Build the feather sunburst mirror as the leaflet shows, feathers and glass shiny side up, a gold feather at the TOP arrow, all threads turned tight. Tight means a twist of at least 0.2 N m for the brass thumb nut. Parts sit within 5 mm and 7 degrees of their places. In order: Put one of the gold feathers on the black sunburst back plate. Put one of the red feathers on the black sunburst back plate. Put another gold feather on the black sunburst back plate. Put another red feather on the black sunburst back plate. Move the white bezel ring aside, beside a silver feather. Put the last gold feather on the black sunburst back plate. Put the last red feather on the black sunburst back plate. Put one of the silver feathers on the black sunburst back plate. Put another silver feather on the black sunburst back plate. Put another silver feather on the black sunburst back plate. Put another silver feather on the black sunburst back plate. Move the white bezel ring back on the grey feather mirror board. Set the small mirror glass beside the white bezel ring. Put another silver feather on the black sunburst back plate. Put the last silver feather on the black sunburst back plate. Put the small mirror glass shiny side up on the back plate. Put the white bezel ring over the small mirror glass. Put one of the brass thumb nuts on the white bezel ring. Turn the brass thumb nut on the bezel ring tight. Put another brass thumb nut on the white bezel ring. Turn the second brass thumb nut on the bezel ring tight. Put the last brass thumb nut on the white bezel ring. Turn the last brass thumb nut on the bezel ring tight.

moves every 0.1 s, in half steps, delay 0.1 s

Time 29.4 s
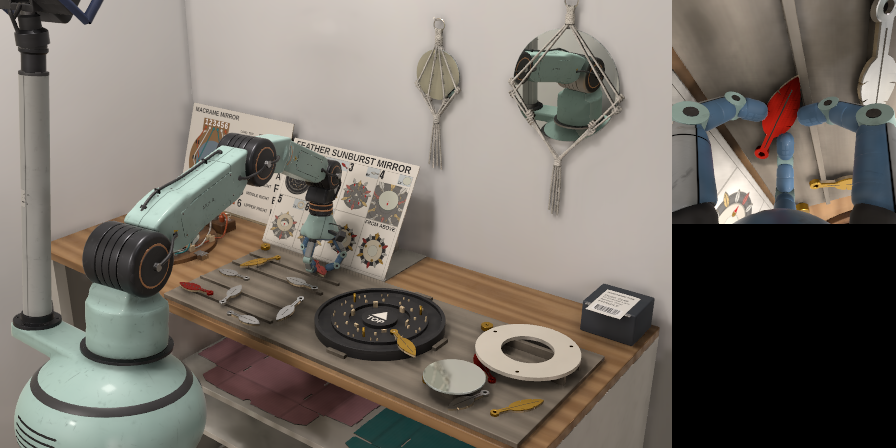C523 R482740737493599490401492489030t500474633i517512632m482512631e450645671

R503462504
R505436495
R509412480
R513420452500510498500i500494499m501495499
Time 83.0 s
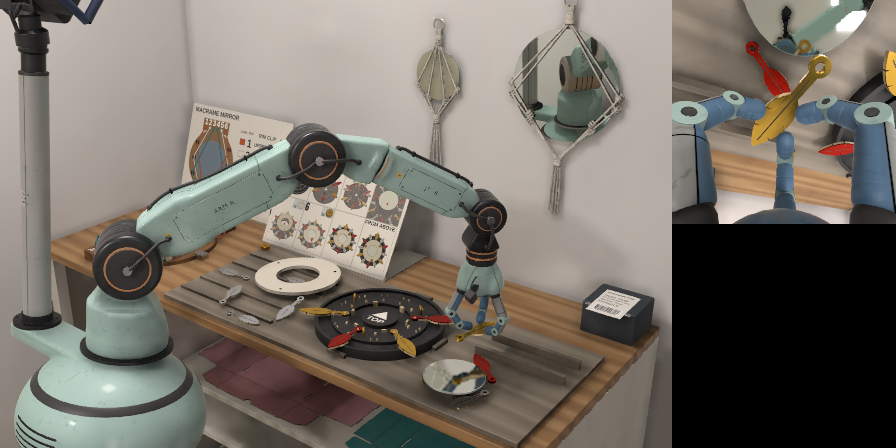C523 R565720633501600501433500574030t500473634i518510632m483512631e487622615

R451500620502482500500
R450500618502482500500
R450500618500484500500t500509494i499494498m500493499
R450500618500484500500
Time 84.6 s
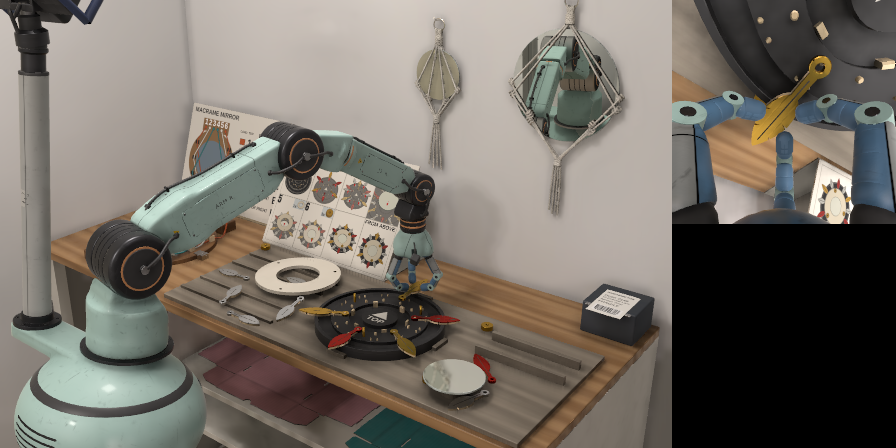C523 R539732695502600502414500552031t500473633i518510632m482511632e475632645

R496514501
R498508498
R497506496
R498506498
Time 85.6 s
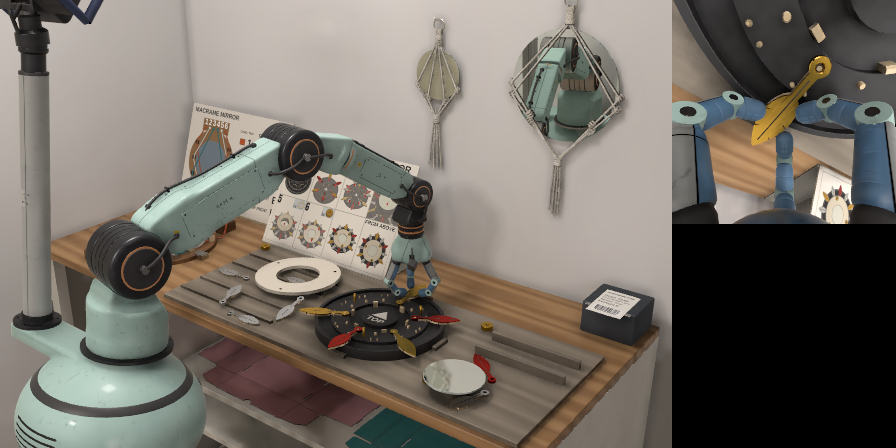C523 R538735695502600502415500553031t500473633i518510632m482511632e475633645

Rt500495500i504502500m496502500
Rt500494500i505503500m495503500
Rt500499500i505503500m495503500
Ri504503500
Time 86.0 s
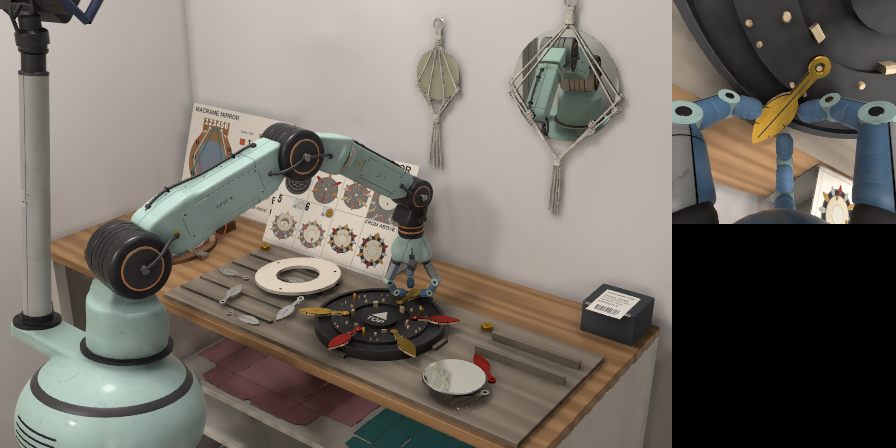C523 R538735695502600502415500553039t500468633i522512632m478513632e475633645

Rm498501500
Rt500502499
hold
Rt500501500
R500490498t500513500i490494500m510494500
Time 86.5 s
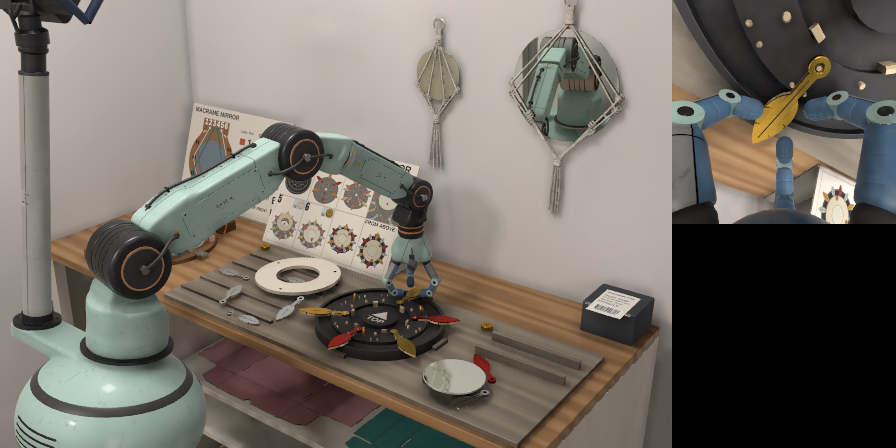C523 R538735695502600502415500553042t500471632i525514632m475515632e475633645

R500472498
R500450498498500500500t500511500i490494500m510493500
R500436498496500503500t500508500i491495500m509494500
R498436500t500506500i496498500m504497500
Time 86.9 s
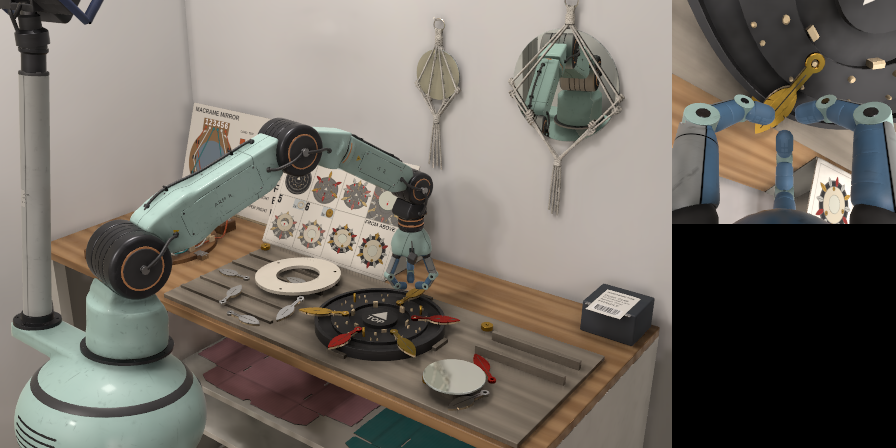C523 R538727694502600502415501553019t500483633i516509633m485509633e474628644

R498450500498500502500t500501500i496498500m504498500
R500468500i499500499m501499499
Rt500501499i496498498m504498498
Rt500502500i498499500m501499500
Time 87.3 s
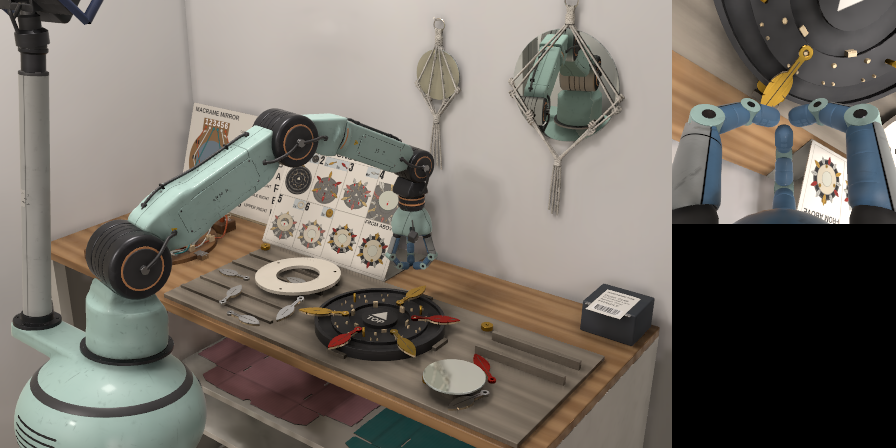C523 R538717694501600501415500552011t500486633i511507632m489506632e473625643

Rt500502499i498498499m503499499
Rt500499500i501500501m499500501
Rt500501501i500500501 B500498500
Rt500501501 B500492500
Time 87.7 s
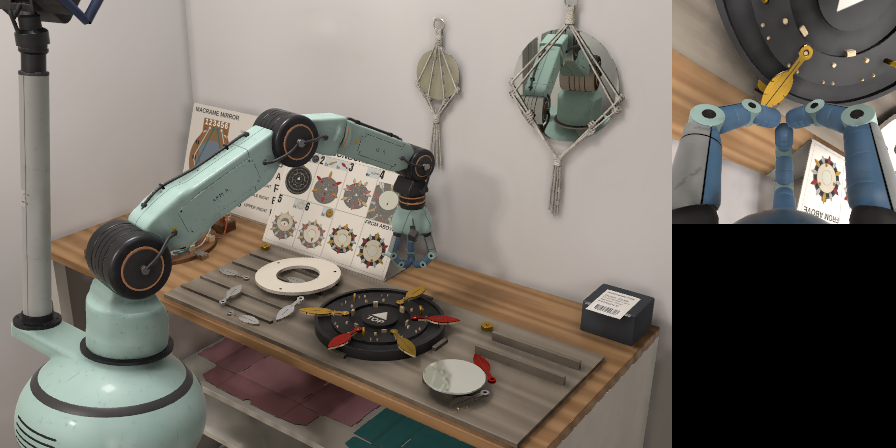C523 R538717694500600500415500552007t500487632i510506632m491505632e473625643

B501484500
B501476500
B501472500
R502500498 B501472500
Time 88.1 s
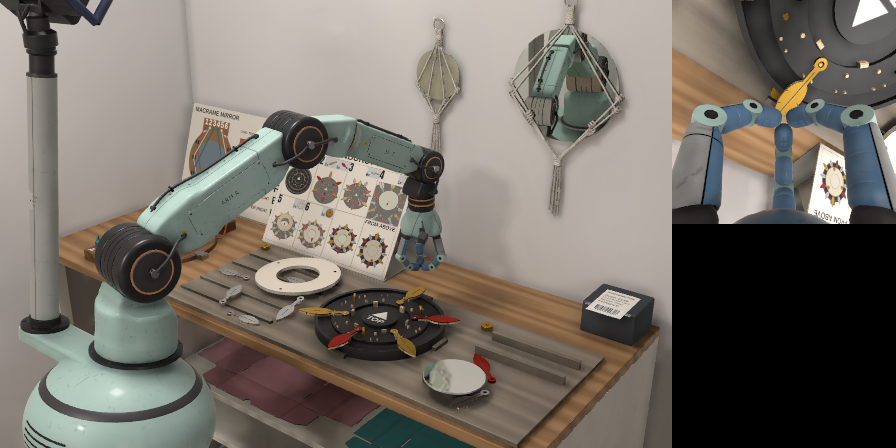C523 R546717688500600501415500552007t500489633i510506633m490505633e481625638

B501476500
B501483500
B501491500
hold
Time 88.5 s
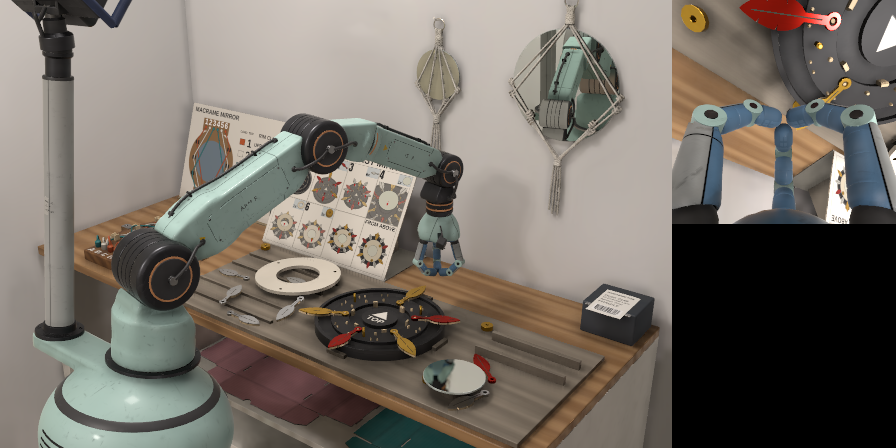C523 R553717683500600501415500552007t500489633i510506633m490505633e487625633

hold
hold
hold
hold
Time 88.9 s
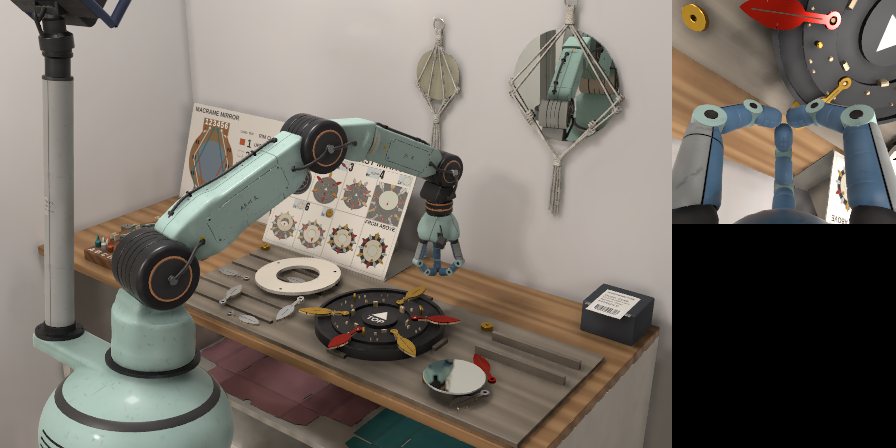C523 R552717684500600501415500552007t500489633i510506633m490505633e487625633

hold
R501500496500502500500
R507502477500512500500
R513502454500524500500
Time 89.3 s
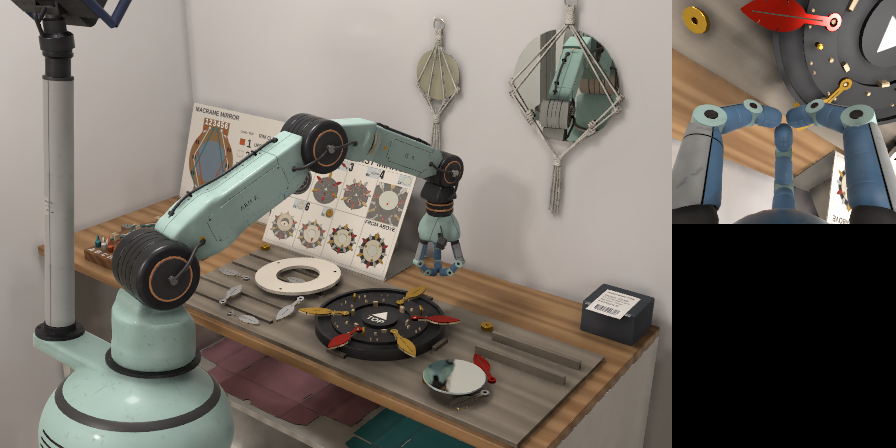C523 R553718682500600500417500556007t500489633i510506633m490505633e487624632

R519502424500540500500
R526504401500552500500
R530506387500558500500
R533506382500562500500
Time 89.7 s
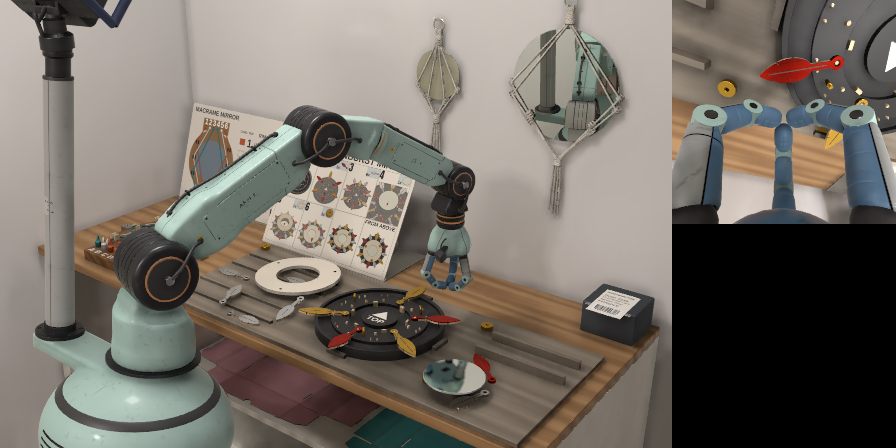C523 R558719661501600501443500582007t500489633i510506633m490505633e490617623

R531504382498562500500
R531506382498562500500
R529508393500562500500
R525514407500560500500
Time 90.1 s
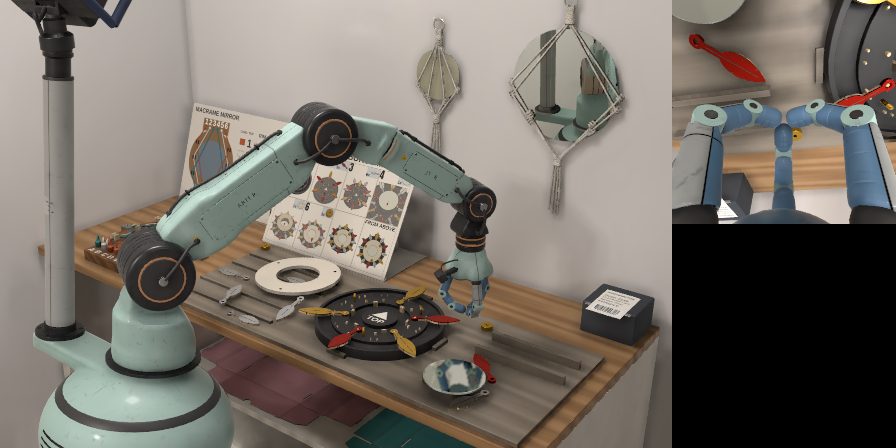C523 R566720636500600501487499599007t500489633i510506633m490505633e494614611

R520536428498540500500
R514558445498520500500
R510562470
R503550490
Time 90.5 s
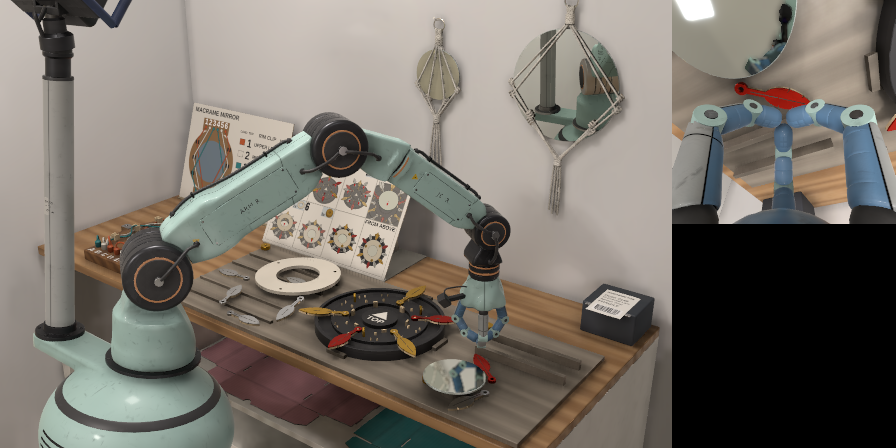C523 R569731624500600500508500600007t500489633i510506633m490505633e499619607

R500526498
hold
hold
R499500504500510500500
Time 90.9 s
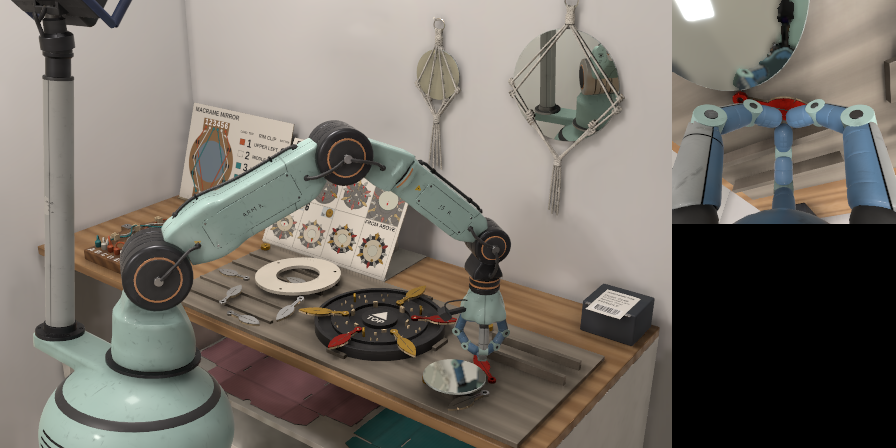C523 R569734623500600500508500600007t500489633i510506633m490505633e500621607

R497500508500522500500
R496500513500536500500
R494500517500546500500
R495500519500552500500
